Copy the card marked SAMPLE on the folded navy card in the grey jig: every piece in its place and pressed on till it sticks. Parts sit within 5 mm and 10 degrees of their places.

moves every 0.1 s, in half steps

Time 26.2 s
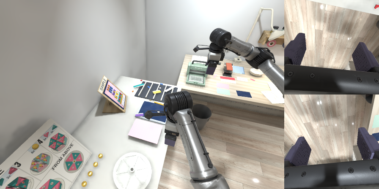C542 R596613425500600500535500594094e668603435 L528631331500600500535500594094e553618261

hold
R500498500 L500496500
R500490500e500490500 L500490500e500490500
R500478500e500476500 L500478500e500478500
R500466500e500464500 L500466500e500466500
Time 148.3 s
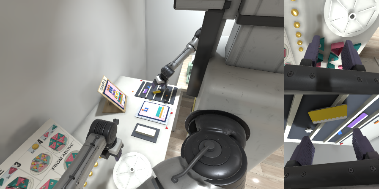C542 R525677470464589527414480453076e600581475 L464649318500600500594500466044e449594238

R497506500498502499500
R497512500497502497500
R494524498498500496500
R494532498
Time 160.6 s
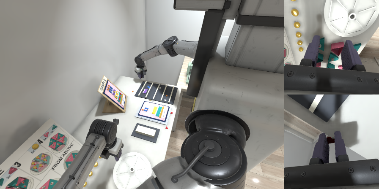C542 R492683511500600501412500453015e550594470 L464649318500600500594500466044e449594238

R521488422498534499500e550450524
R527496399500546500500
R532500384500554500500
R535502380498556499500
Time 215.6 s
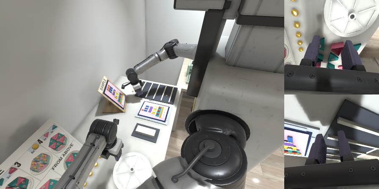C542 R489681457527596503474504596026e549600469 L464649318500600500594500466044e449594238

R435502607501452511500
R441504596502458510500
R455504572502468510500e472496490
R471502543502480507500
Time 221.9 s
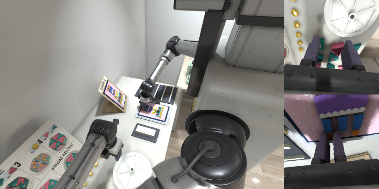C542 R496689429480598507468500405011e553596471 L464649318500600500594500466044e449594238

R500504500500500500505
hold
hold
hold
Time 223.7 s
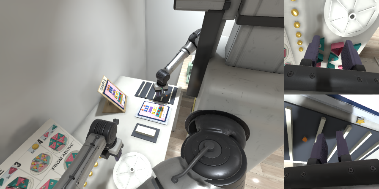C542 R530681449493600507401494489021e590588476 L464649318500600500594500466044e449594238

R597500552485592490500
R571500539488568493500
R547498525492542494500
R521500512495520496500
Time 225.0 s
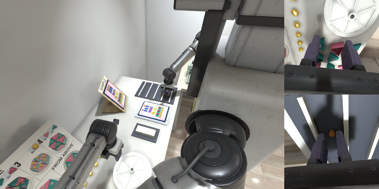C542 R544687456500600500406500533021e601585474 L464649318500600500594500466044e449594238

R499526502
R501518498
hold
hold
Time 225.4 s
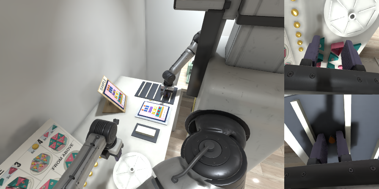C542 R544692456500600500406500533021e598587475 L464649318500600500594500466044e449594238

hold
R500500500500500500479
hold
hold
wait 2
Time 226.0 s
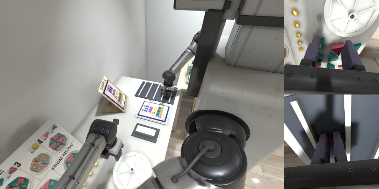C542 R544691456500600500406500533011e598587475 L464649318500600500594500466044e449594238

hold
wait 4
R500490500
R500478500
R497462500500502500500
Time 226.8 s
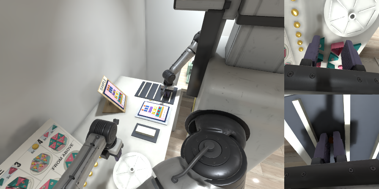C542 R544689456500600500406500533011e599586475 L464649318500600500594500466044e449594238

R492456494500508500500
R474464482500524500500
R454478468500544500500
R429492451500566500500
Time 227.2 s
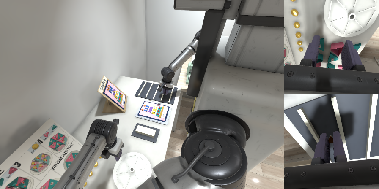C542 R539682452500600500413500549011e599585475 L464649318500600500594500466044e449594238

R414498438501584498500
R403502429500594500500e398544503
R398500429500596500500e393544496
R400500430500598500500e396546489
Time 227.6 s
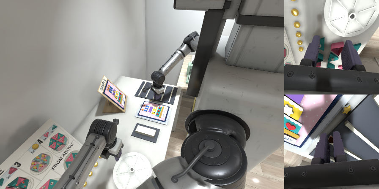C542 R520682439500600500458500591011e580593475 L464649318500600500594500466044e449594238

R403500429500598500500e400548481
R412506434500590500500
R423508443499578502500
R444512461499554502500
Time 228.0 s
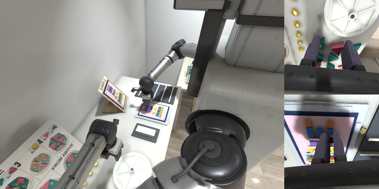C542 R502683426500600500519500598011e561603471 L464649318500600500594500466044e449594238

R466512478500534500500
R485508490500516500500
hold
hold
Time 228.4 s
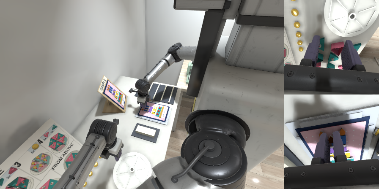C542 R497685423500600500535500594011e557606469 L464649318500600500594500466044e449594238

hold
R502504501
R502508501
R500516500
R500520500
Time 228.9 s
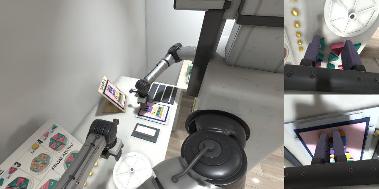C542 R497686423500600500535500594011e557607468 L464649318500600500594500466044e449594238

R500518500
R500512500502500501500
R500506500
hold
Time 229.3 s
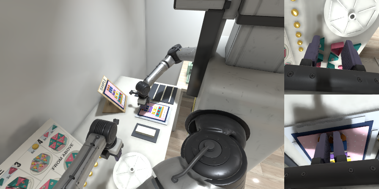C542 R497689423500600500535500594011e556608468 L464649318500600500594500466044e449594238

hold
R500500500500500500515
R500500500500500500505
hold
hold
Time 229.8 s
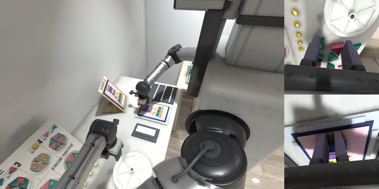C542 R497689423500600500535500594019e556608468 L464649318500600500594500466044e449594238

hold
hold
hold
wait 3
R500492500
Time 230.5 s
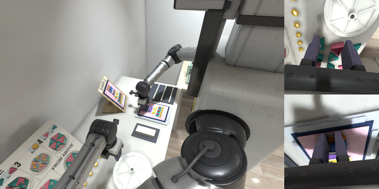C542 R497689423500600500535500594016e556608468 L464649318500600500594500466044e449594238

R500484500
R499486502
R496494502500500503484
R490498502502500507500
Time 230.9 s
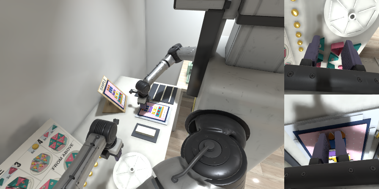C542 R497687423499600500535500594016e557607468 L464649318500600500594500466044e449594238

R486500504502500510500
R485500506504500511500
R485500506504500511500
R486500504505500509500
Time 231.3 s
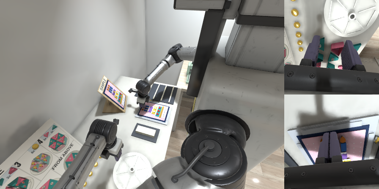C542 R494687424492600503534500594000e557608468 L464649318500600500594500466044e449594238

R490502502502500507500
R494508501
R499512502
R500512500502500501500
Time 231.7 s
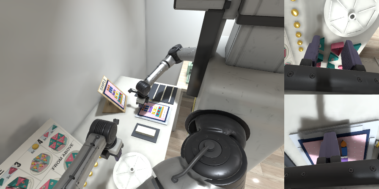C542 R493688424489599504535500594000e557608468 L464649318500600500594500466044e449594238

R500510500
hold
hold
hold
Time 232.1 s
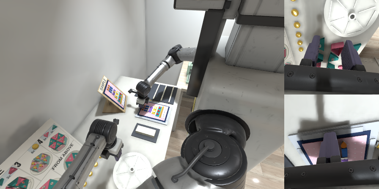C542 R493689424488599504535500594000e557609468 L464649318500600500594500466044e449594238

R500494500
R500482500500498500500e499484507
R503468503497490500500
R507462511495480503533
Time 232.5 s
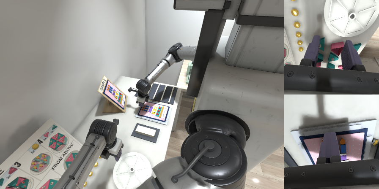C542 R493684425488599503530501595000e557606469 L464649318500600500594500466044e449594238

R516474518489456507500
R526488526485434509500
R530496529483422512500e551456523
R529496531482422516500e546456519
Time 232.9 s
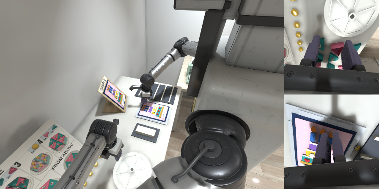C542 R498681430483598486484512598013e566599473 L464649318500600500594500466044e449594238

R528496533484424520500
R527498530485426522500
R527498527487428523500
R527498527488430524500
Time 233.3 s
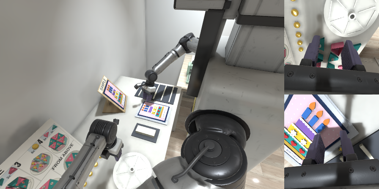C542 R504681436481592467436515576033e575593475 L464649318500600500594500466044e449594238

R527496530490430528500
R529496528490430528500
R522498523493444525500
R516498515495462519500
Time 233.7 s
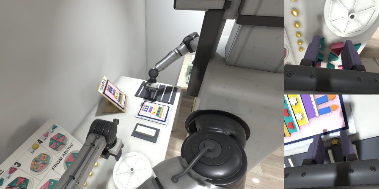C542 R509680441482587453409504542033e582593476 L464649318500600500594500466044e449594238

R509500508497480510500
hold
R500500500500498500500
hold
hold
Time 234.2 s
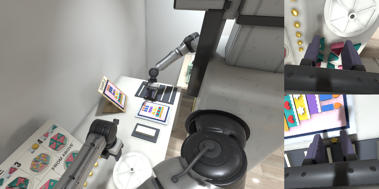C542 R510680442483586452407501536033e583593475 L464649318500600500594500466044e449594238

R500504500500502503500
R500510497502504504500
R501522498503506505500
R501532498502506507500
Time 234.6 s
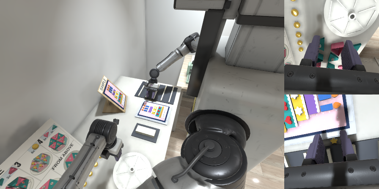C542 R510682442479586453408499538033e584594475 L464649318500600500594500466044e449594238

R500538500
R498538499e481512498
R497530500e484512497
R499518502e491508498
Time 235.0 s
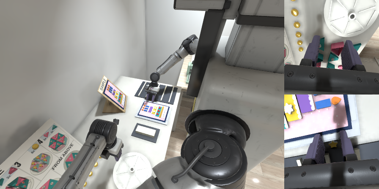C542 R509690441477585454408497540033e581597475 L464649318500600500594500466044e449594238

R502510501
hold
hold
R500502500502500501467
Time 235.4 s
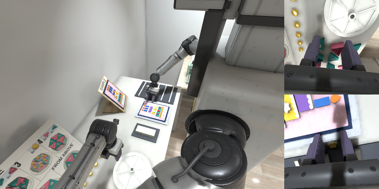C542 R509691442477585453408497540033e581597474 L464649318500600500594500466044e449594238

hold
hold
hold
R500502500500500500500
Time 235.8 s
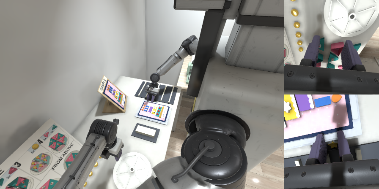C542 R510691442477586454408497539019e581597474 L464649318500600500594500466044e449594238

hold
R497500500
hold
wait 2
R500490500
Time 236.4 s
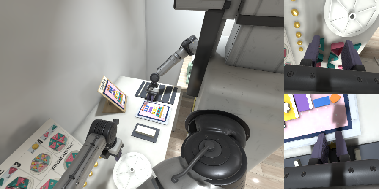C542 R509691442477586454408496539018e581597474 L464649318500600500594500466044e449594238

R500478500
R500460500
R500450497500504497500
R498456490498518493500
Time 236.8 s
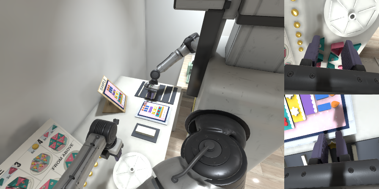C542 R509682441477586455409497542018e583594475 L464649318500600500594500466044e449594238

R497472482496534489500
R495488471495550483500
R494496467496560479500
R493500464497564475500
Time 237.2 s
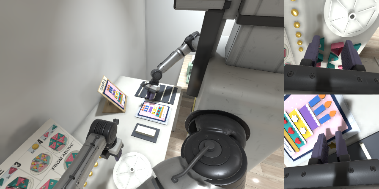C542 R508680436472588462430509571018e584592476 L464649318500600500594500466044e449594238

R495502465500564474500
R496502466503562474500e492528494
R498502468506562474500e496544489
R499502463511570468500e490560484
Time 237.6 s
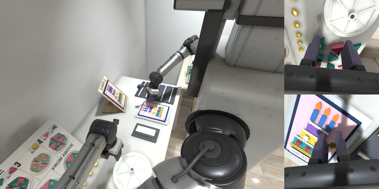C542 R508680429475594476470516594018e583597475 L464649318500600500594500466044e449594238

R499502460514578463500e469562481
R497506459516578461500
R497510462517572463500
R501512470517554470500
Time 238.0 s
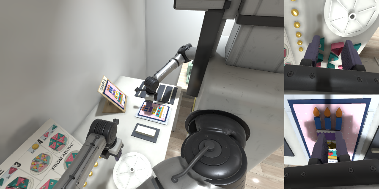C542 R507682421494600496525506597018e574609470 L464649318500600500594500466044e449594238

R501512480512532482500
R502510491506516489500
hold
hold
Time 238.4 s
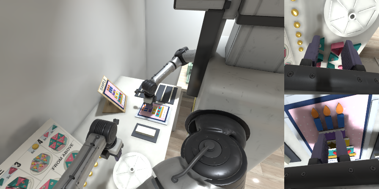C542 R507683419500600500535500594018e568613468 L464649318500600500594500466044e449594238

hold
R499504502
R499508502
R500516500
R500522500
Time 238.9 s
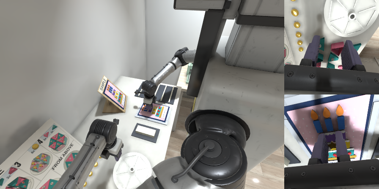C542 R507685419500600500535500594018e568614468 L464649318500600500594500466044e449594238

R500524500
R502518501
R503512500
R500508500
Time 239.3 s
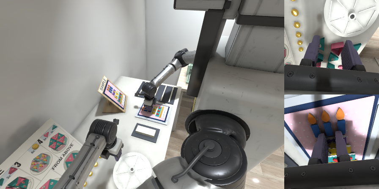C542 R508689419500600500535500594018e568615467 L464649318500600500594500466044e449594238

hold
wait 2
R500504500500500503515
R500504500500500503505
hold
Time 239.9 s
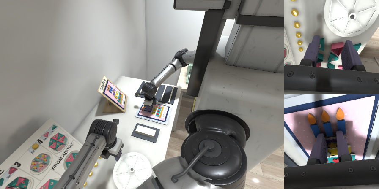C542 R507689419500600500535500594025e568615467 L464649318500600500594500466044e449594238

R498502499
hold
hold
hold
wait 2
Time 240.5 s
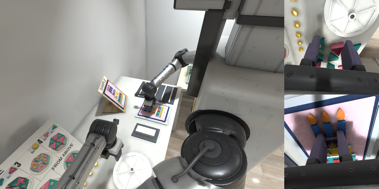C542 R507689419500600500535500594023e568615467 L464649318500600500594500466044e449594238

R500490500
R499482502
R492484509500500503500
R486494517503500505477
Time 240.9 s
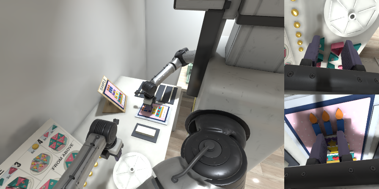C542 R506686420498600500534500594023e569614467 L464649318500600500594500466044e449594238

R480498522504500508500
R474498526504500511500
R475498528504500511500
R477500528504500511500
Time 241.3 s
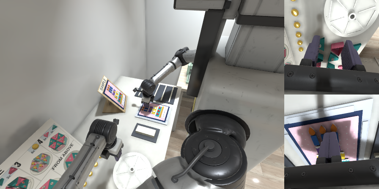C542 R502686425491600503534500594000e569613468 L464649318500600500594500466044e449594238

R483504517
R492510509502500504500e496496502
R496516502
R499516502
